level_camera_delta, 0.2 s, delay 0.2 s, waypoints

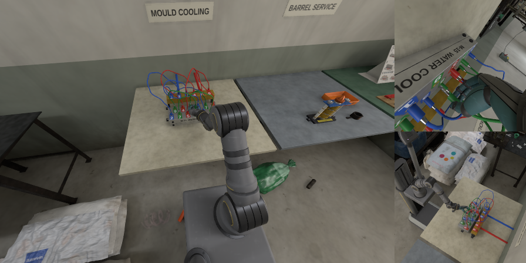R -12 559 649, 13 18 97, -99 7 12, 8, tips 13 29 104, 21 50 105, 5 49 105. Base. Head -9 52. Camera 676, 0 78 62, 100 0 0

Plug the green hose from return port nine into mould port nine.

R501503500495500497492t503523490i498489496m499488494 B499500500 E498498
